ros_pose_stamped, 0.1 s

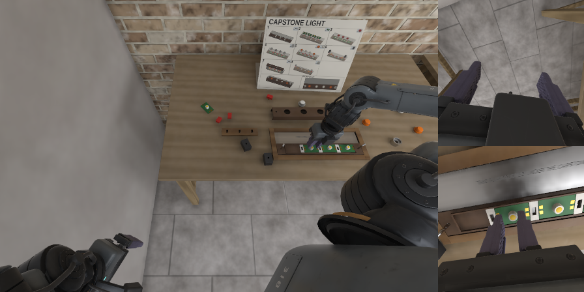R 115 -567 887, 0 0 -100, -78 -62 0, 23. L 340 121 1077, 0 0 -100, 20 -98 0, 94. Base. Head -52 63. Camera 199 -50 1568, 28 -36 -89, -79 -62 0
right_pose: {position: {x: 0.1145, y: -0.5672, z: 0.8875}, orientation: {x: 0.901, y: -0.434, z: 0.002, w: 0.001}}
right_gripper: {position: 0.0229}
left_pose: {position: {x: 0.3399, y: 0.1207, z: 1.0767}, orientation: {x: 0.995, y: 0.098, z: -0.002, w: 0.001}}
left_gripper: {position: 0.0940}
base: {forward: 0.0000, left: 0.0000, turn_left: 0.000}
head: {pan: -0.906, tilt: 1.100}

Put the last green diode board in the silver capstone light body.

right_pose: {position: {x: 0.1414, y: -0.5626, z: 0.9155}, orientation: {x: 0.881, y: -0.472, z: 0.002, w: 0.001}}
left_pose: {position: {x: 0.3400, y: 0.1206, z: 1.0770}, orientation: {x: 0.995, y: 0.098, z: -0.001, w: 0.001}}
base: {forward: 0.0000, left: 0.0001, turn_left: 0.000}
head: {pan: -0.904, tilt: 1.100}
